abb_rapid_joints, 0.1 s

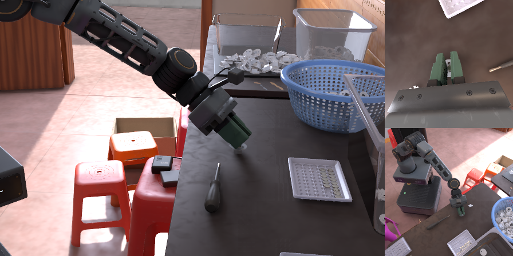R joints -57 45 79 112 -24 87, 487 523 34, 69 35 -64, 44 -90 -2, 11. Torso joints 272. Camera 1092 -147 463, -68 61 -42, 66 75 2
MoveAbsJ [-56.9,44.9,79.1,112.0,-24.3,87.3], vmax, fine, tool0;
g_MoveTo 10.6;
Set_torso [271.7];

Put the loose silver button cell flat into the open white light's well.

g_MoveTo 25.6;
